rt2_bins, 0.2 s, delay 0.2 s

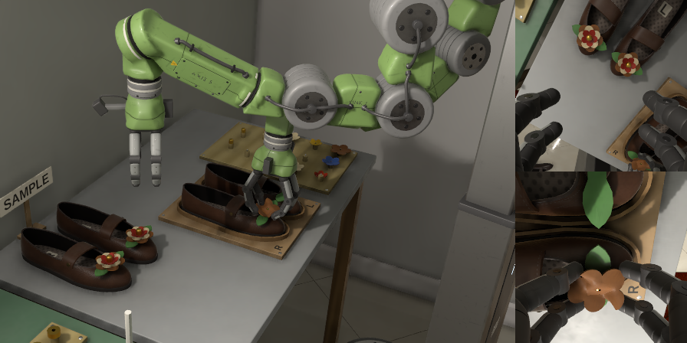R 314 218 61, -2 11 -99, -98 -19 0, 33, tips 18 -24 146, 18 25 146, -18 21 145, -18 -24 146. L 430 481 240, 0 0 -100, 67 -75 0, 77, tips 18 47 147, 18 -47 147, -18 -47 147, -18 47 147. Base. Camera -336 1298 883, 46 -73 -50, -82 -56 6

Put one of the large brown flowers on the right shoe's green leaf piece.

0 128 128 128 128 128 128 168 128 126 129 128 130 129 128 130 128 128 126 129 128 128 128 128 128 128 97 128 128 128 128 128 128 128 128 128 128 128 128 128 128 128
